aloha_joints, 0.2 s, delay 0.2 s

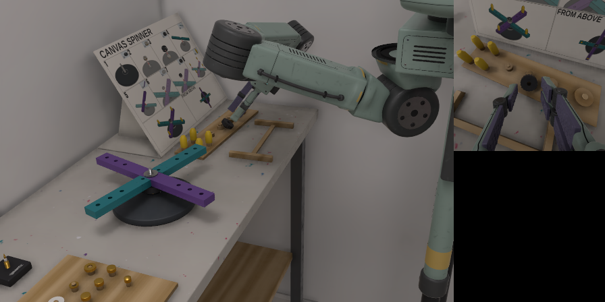R joints -38 111 88 132 106 97 -119, 667 -111 57, 56 28 -78, 42 -91 -2, 40. Torso joints 618. Camera 37 1022 595, 45 -77 -45, -87 -49 -5
[-0.655, 1.943, 1.541, 2.304, 1.855, 1.695, -2.079, 0.33, 0.618]

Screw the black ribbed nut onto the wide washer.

[-0.664, 1.917, 1.601, 2.284, 1.918, 1.658, -2.061, 0.24, 0.618]
